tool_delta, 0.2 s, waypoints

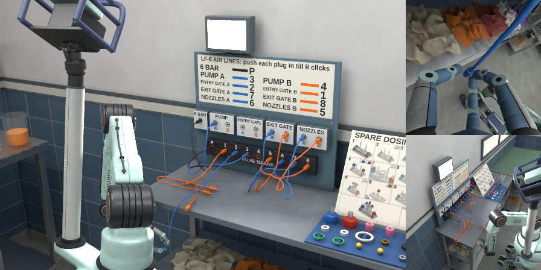R -172 960 1561, 75 66 -3, 2 -7 -100, 16, tips 0 -32 147, 6 3 146, -8 4 147. Base. Camera 1677, -1 32 95, 100 3 0

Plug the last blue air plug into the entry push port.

R502499499500500500484t500505500i497499500m505498499 B500500500
